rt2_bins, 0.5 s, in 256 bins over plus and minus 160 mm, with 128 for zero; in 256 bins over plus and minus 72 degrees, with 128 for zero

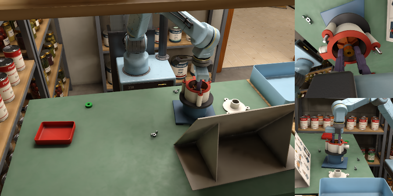R 586 173 145, 0 -1 -100, 98 -21 1, 23. Base. Camera 1390 -173 721, -78 14 -61, 17 98 1

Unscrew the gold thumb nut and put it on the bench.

0 131 120 128 129 130 226 254 128 128 128
